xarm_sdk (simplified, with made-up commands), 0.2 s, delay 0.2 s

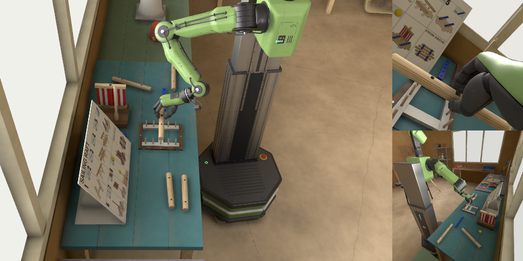R 162 -505 119, -5 -30 -95, -15 -94 31, 19, tips 15 30 124, 24 64 125, 7 64 125, -10 42 56. Base. Camera 1523 -732 1482, -67 19 -72, 19 98 8
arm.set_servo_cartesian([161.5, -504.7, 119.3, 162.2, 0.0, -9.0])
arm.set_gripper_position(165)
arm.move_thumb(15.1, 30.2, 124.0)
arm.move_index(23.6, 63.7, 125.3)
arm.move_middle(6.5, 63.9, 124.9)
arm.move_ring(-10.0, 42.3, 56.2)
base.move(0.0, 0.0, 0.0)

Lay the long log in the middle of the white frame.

arm.set_servo_cartesian([161.9, -504.6, 93.6, 162.1, 0.1, -9.0])
arm.set_gripper_position(33)
arm.move_thumb(16.0, 42.2, 120.6)
arm.move_index(22.7, 56.5, 123.4)
arm.move_middle(6.2, 57.5, 122.5)
arm.move_ring(-9.9, 41.5, 56.7)
